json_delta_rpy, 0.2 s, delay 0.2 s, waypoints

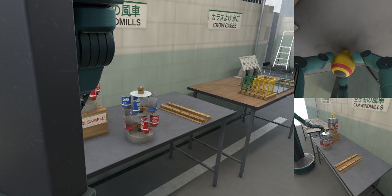R 354 530 32, -1 42 -91, -100 -3 0, 37, tips 0 -27 151, 23 13 151, -23 14 151. Base. Camera -356 -364 643, 86 40 -32, 43 -90 2

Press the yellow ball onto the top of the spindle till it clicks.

{"arm": {"position": {"x": 0.0, "y": 0.0, "z": 15.0}, "rotation": {"roll": -0.7, "pitch": -0.1, "yaw": 0.2}, "grip": 0.15, "thumb": {"thumb_x": 0.0, "thumb_y": 29.5, "thumb_z": -16.0}, "index": {"index_x": -36.5, "index_y": -21.2, "index_z": -27.1}, "middle": {"middle_x": 36.7, "middle_y": -21.2, "middle_z": -25.8}}}
